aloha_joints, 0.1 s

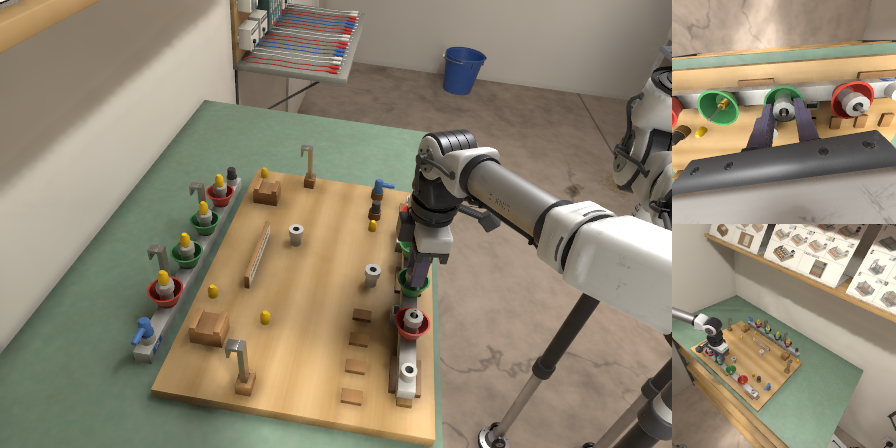R joints -80 99 96 142 89 79 110, 539 52 96, 0 0 -100, -16 99 0, 27. Torso joints 653. Base. Camera 638 628 652, 5 -77 -64, -99 -14 9
[-1.395, 1.736, 1.677, 2.471, 1.550, 1.374, 1.914, 0.24, 0.653, 0.000, 0.000, 0.000]

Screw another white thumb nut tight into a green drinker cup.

[-1.395, 1.736, 1.676, 2.470, 1.549, 1.374, 2.295, 0.33, 0.653, 0.000, 0.000, 0.000]
